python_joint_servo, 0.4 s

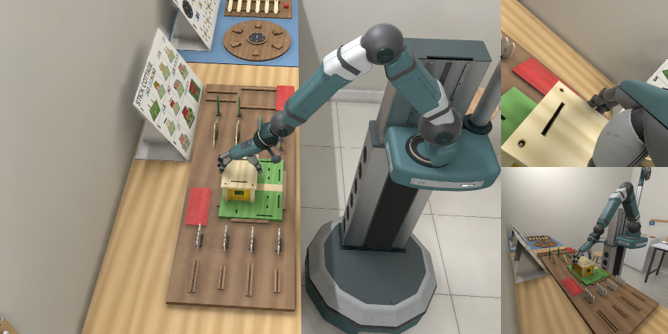R joints 89 34 114 -6 5, 84 -563 112, 5 -3 -100, -5 -100 3, 96, tips 0 -12 121, 21 111 121, 3 111 122. Torso joints 629. Base. Camera 1032 -492 1258, -65 -3 -76, -5 100 1
arm.servo_j([1.560, 0.589, 1.983, -0.108, 0.080])
arm.gripper.move(0.096)
arm.move_thumb(0.000, -0.012, 0.121)
arm.move_index(0.021, 0.111, 0.121)
arm.move_middle(0.003, 0.111, 0.122)
torso.move(0.629)
base.move(0.000, 0.000, 0.000)

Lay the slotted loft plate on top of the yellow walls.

arm.servo_j([1.560, 0.594, 1.983, -0.115, 0.080])
arm.gripper.move(0.093)
arm.move_thumb(0.000, -0.004, 0.123)
arm.move_index(0.021, 0.107, 0.123)
arm.move_middle(0.003, 0.107, 0.122)
